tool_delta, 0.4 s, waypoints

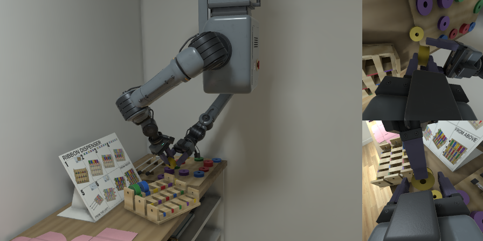R -56 542 1682, -61 53 -59, -69 0 72, 76. L -73 526 1665, 38 85 36, 61 -52 59, 26. Base. Camera 677, -1 20 98, 100 3 0

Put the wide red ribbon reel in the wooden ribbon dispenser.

R498501471501492499500 L499492493504500500474 B500500500
